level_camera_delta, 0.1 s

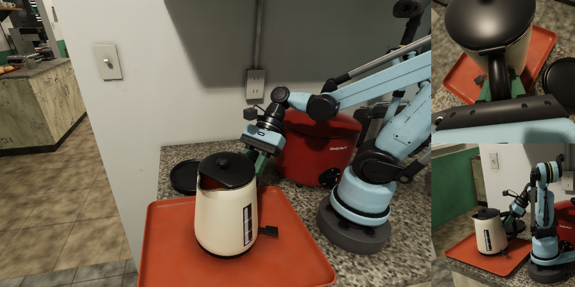R 73 340 434, -43 77 -47, -76 -2 65, 28. Camera 478, 0 49 87, 100 1 0

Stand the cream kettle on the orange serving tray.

R500507500497500502472
